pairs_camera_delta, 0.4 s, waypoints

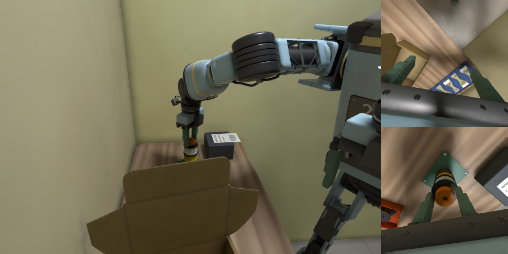R -1 51 925, -1 89 46, 55 -38 75, 43. L 270 111 372, 0 89 45, 59 36 -72, 110. Camera 602, 1 -89 -45

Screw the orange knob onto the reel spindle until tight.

R: position x=+0 y=+0 z=+0 rotation rx=+0.2 ry=-36.2 rz=-18.5 grip=+2 | L: position x=+0 y=+0 z=+0
